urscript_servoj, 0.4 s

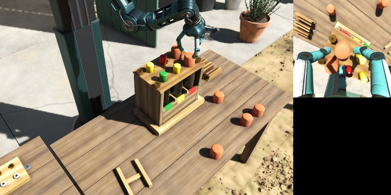R joints -17 30 94 37 -103 128, 504 200 355, 0 0 -100, -9 -100 0, 68, tips 0 -42 152, 37 21 152, -37 21 152. Torso joints 833. Base. Camera 1021 -643 1037, -48 50 -72, 73 69 0
servoj([-0.3019, 0.5242, 1.6363, 0.6524, -1.7982, 2.2344])
rq_move(138)
set_thumb([0.000, -0.042, 0.152])
set_index([0.037, 0.021, 0.152])
set_middle([-0.037, 0.021, 0.152])
set_torso([0.833])
set_base([0.000, 0.000, 0.0000])

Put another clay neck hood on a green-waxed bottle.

servoj([-0.3040, 0.5238, 1.6365, 0.6510, -1.7971, 2.2351])
rq_move(137)
set_base([0.000, 0.000, 0.0386])
